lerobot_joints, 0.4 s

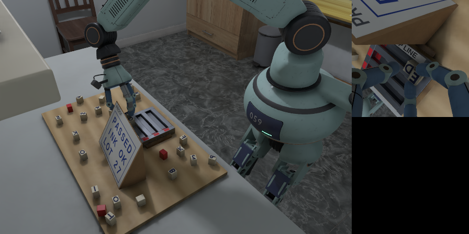R joints 39 48 82 30 67 33, 434 -250 872, 0 50 -87, -1 -87 -50, 25, tips 0 -25 146, 16 8 147, -16 9 147. Torso joints 281. Base. Camera 723 435 1429, -45 -64 -62, -82 58 0
{"j1.pos": 39.4, "j2.pos": 48.3, "j3.pos": 82.4, "j4.pos": 29.9, "j5.pos": 67.0, "j6.pos": 33.1, "grip.pos": 18, "thumb_x.pos": 0.0, "thumb_y.pos": -25.5, "thumb_z.pos": 146.4, "index_x.pos": 16.0, "index_y.pos": 8.4, "index_z.pos": 147.2, "middle_x.pos": -15.8, "middle_y.pos": 9.0, "middle_z.pos": 147.0, "t1.pos": 281.0, "forward.pos": 0.0, "left.pos": 0.0, "turn_left.pos": 0.0}

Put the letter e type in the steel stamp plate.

{"j1.pos": 39.0, "j2.pos": 47.6, "j3.pos": 84.4, "j4.pos": 30.7, "j5.pos": 65.1, "j6.pos": 33.9, "grip.pos": 7, "thumb_x.pos": 0.0, "thumb_y.pos": -25.2, "thumb_z.pos": 146.5, "index_x.pos": 9.0, "index_y.pos": 8.0, "index_z.pos": 144.8, "middle_x.pos": -9.0, "middle_y.pos": 7.9, "middle_z.pos": 144.8, "t1.pos": 281.0, "forward.pos": 0.0, "left.pos": -0.2, "turn_left.pos": 0.0}
